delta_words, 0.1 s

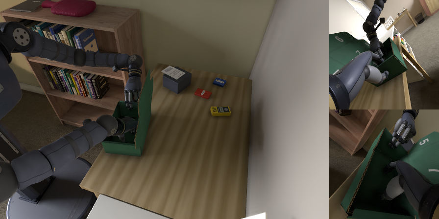R -156 708 533, 13 99 -3, 28 -1 96, 70, tips 12 5 124, 22 96 125, 6 86 125, -10 42 61, -21 40 54. L -161 675 694, 6 89 -45, 10 44 89, 14, tips 16 -40 122, 23 -69 125, 6 -70 125, -10 -42 60, -22 -40 54. Base. Camera 1505, -1 71 70, 100 1 0

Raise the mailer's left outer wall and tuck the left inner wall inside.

R left 1 down 20 near 5 tipleft 1 close 15t503505501i501494501m500500500r500500500l500500500 L right 3 down 2 tipnear 5 tipleft 1 close 14t501488495i499507498m500508498r500500500l500500499 B500500500
